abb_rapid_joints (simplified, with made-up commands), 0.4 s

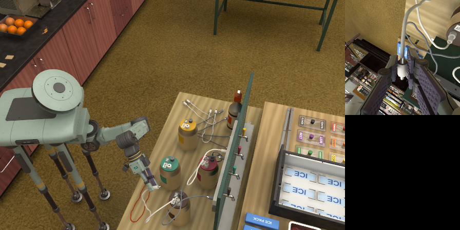R joints 5 114 52 82 97 95 95, 605 -469 464, 40 -57 -72, 24 82 -52, 15. Torso joints 540. Base. Camera 724 -1255 1822, 0 67 -75, 100 -4 -4
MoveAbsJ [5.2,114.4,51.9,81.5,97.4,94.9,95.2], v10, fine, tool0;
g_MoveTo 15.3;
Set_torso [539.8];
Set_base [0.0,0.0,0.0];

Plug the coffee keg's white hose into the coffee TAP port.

MoveAbsJ [5.2,114.4,51.9,81.4,97.3,94.9,95.3], v300, fine, tool0;
g_MoveTo 0.0;
Set_base [92.0,-55.9,0.0];
